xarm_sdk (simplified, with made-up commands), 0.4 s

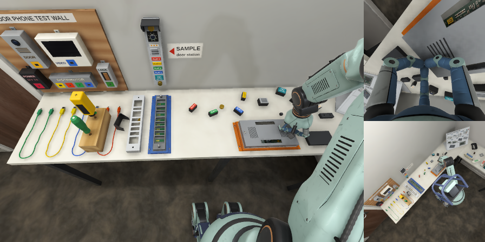R 376 -293 44, -2 -35 -94, 91 39 -16, 2, tips 0 -9 133, 9 4 133, -7 4 133. Base. Camera 42 209 682, 52 -1 -85, -1 -100 0
arm.set_servo_cartesian([376.4, -292.8, 43.6, -170.3, 17.9, 116.5])
arm.set_gripper_position(14)
arm.move_thumb(0.0, -9.4, 132.5)
arm.move_index(8.7, 4.2, 132.9)
arm.move_middle(-7.2, 4.2, 132.9)
base.move(0.0, 0.0, 0.0)

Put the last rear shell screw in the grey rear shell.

arm.set_servo_cartesian([376.5, -291.8, 42.3, -170.3, 17.9, 116.5])
arm.set_gripper_position(0)
arm.move_thumb(0.0, -6.4, 130.4)
arm.move_index(4.5, 0.8, 129.8)
arm.move_middle(-4.3, 3.3, 131.5)
base.move(0.0, -0.1, 0.0)
